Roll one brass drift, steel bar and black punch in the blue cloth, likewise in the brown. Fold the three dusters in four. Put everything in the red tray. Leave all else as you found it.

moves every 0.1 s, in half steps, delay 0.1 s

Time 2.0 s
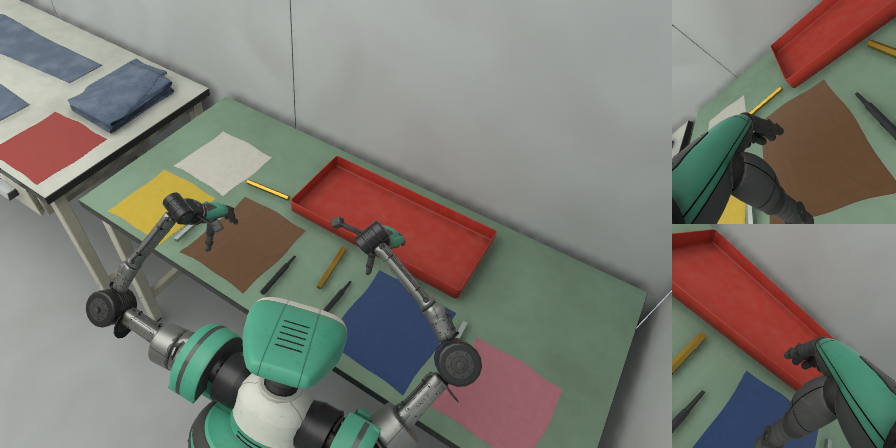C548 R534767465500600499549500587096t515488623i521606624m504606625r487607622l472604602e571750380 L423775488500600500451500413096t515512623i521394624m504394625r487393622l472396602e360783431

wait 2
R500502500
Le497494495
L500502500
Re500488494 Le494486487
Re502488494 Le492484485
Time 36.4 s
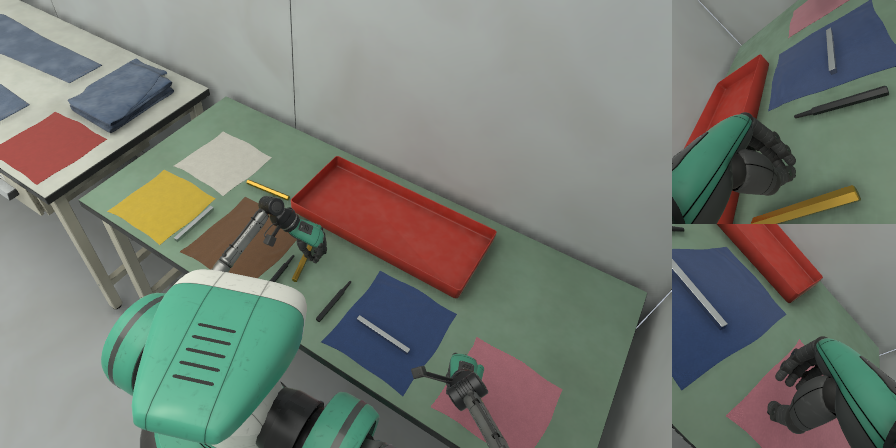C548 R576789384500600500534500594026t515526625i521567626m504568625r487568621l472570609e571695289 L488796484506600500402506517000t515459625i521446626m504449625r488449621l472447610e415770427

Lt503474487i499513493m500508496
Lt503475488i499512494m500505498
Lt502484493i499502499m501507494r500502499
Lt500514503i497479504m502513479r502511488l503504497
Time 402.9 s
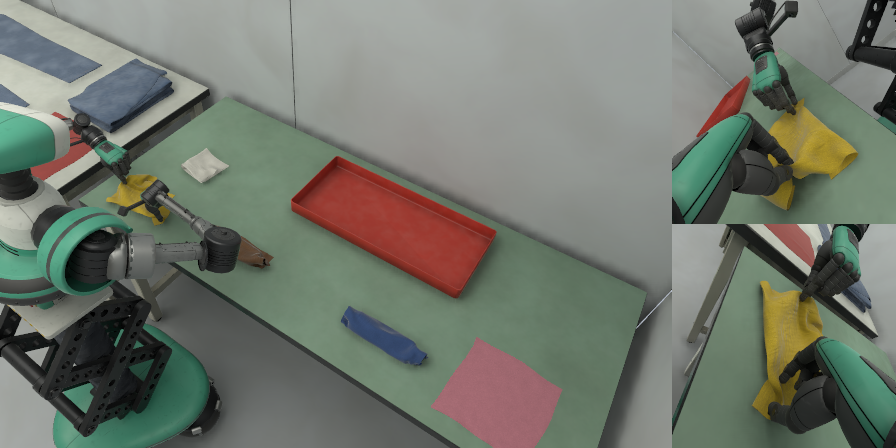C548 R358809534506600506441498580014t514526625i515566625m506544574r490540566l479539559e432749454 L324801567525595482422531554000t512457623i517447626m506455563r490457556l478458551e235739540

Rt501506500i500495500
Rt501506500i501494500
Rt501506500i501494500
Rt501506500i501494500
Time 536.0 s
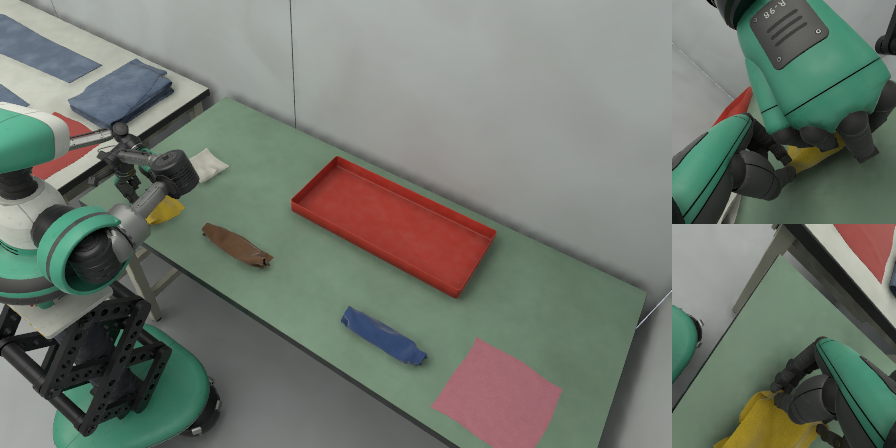C548 R340806545537591483431539561000t511538624i523548625m506552626r490543556l478542551e402720491 L356806563531593478428538558000t516460623i517446625m507455563r490457556l478458551e258759544

hold
hold
hold
R500498500t508535482i496486493m498483489r500500501 Lt504469484i506530482m500500501r500500501
R497498501t505517493i499499498m500496495r500499504l501499503e503514499 L497500501t502486494i503514493m500502503r500500503l500500502
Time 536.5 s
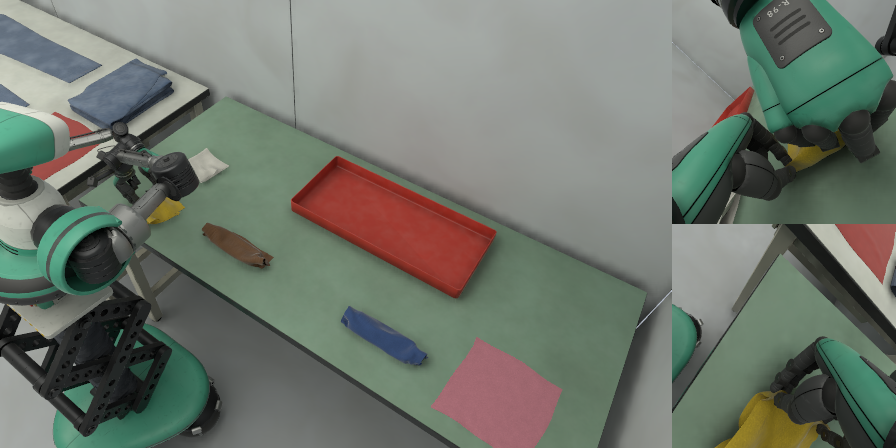C548 R340806545538591484431539561000t512538624i523548625m506552626r490543556l478542551e401721491 L355806563531592477428538558000t516460623i517446625m507455563r490457556l478458551e258760544

R497498503t504495500i500510500m500511499r500498508l501497505e503522499 Lt500507500i499494500m500500506r500502508l501503505
R497500503t503486501i500519501m499516500r500499506l500499504e501522498 L495500503t499515501i498486501m500501506r500501506l501503507
R497498503t503482501i500519500m499515500l500499502e498516499 L497498503t498517502i496484501m500500506r500501503
R497500503t500489501i500512501m500508501r500500502l500500502e498516499 L495498503t499510501i498490500m500500502r500500502l500500504
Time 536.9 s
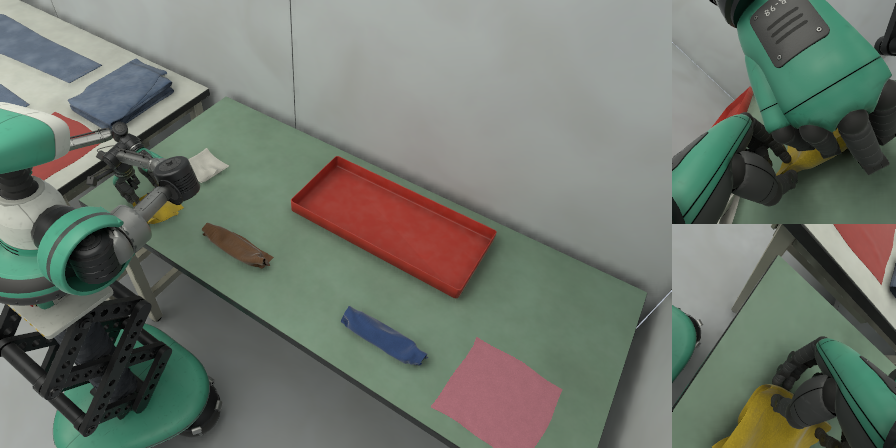C548 R339806546538591484431539561017t515531624i524562625m506565625r490541563l478540556e402724491 L354806564531592477428538558008t515469624i516437625m507457569r490459563l479461557e258760544

R495500503t500497500i500503500m500501500r500500502e498518499 L495498503i500498500m500500502r500500502l500500502
Rr500500502l500500502e498518499 Li500501500m500500502r500500502
R497498503t500501500 L497498503
R497500503r500499501l501500501e498516499 L497500503t500499500m499500502r500501501
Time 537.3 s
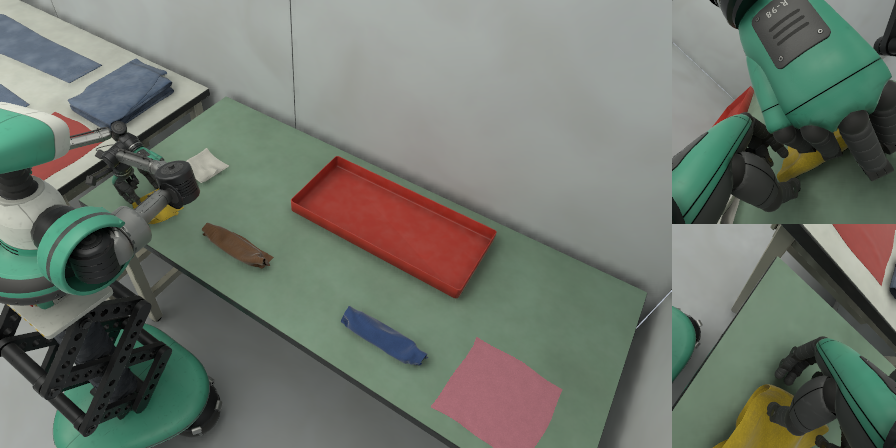C548 R338806546538591484431539561029t515525624i524569625m506568625r490541565l478539558e402728490 L354806564531592477428538557016t515475624i515431625m507457573r490459565l479461560e258759544

Rl501500501e499520497 L497500503t500499500
R497500501 L497500501
hold
L498500499
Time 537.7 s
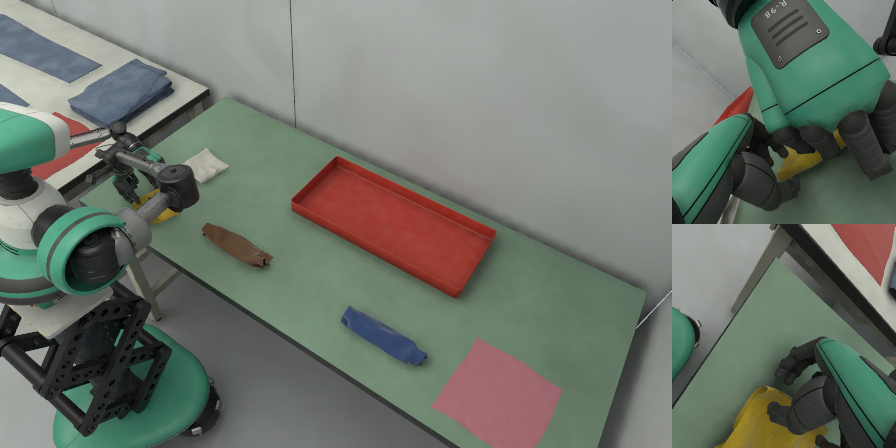C548 R338805547538591484431539561028t515525624i524569625m506568625r490540566l479539559e401731490 L353806565531592477428538558016t515475624i515431625m506457574r490460566l479461560e257759544

hold
hold
R498492499t500497500i500503500m500503500e501510498 L497490501t500503500i500497500
R495482503e499512497 L497480503
R492472504e498514499 L494468504
